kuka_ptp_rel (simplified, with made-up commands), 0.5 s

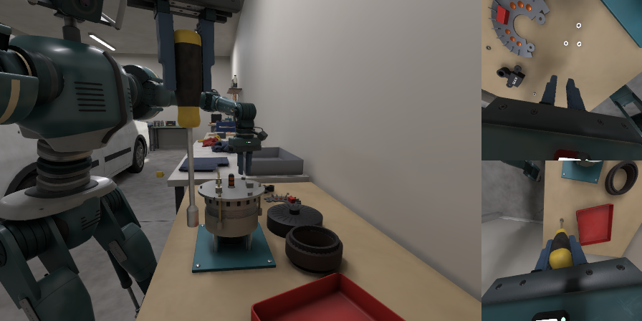R joints 117 49 -97 91 -71 103 -88, 469 -261 364, -1 1 -100, 76 66 0, 29. L joints 86 65 -97 113 -95 81 2, 407 293 126, -1 0 -100, -73 -68 1, 20. Torso joints 401. Base. Camera 595 -518 327, -24 95 -19, 97 24 0

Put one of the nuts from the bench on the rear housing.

R: GRIP(0.0)
L: PTP_REL {A1 -9.70, A2 14.31, A3 -1.39, A4 -6.56, A5 -3.09, A6 -11.33, A7 30.46}
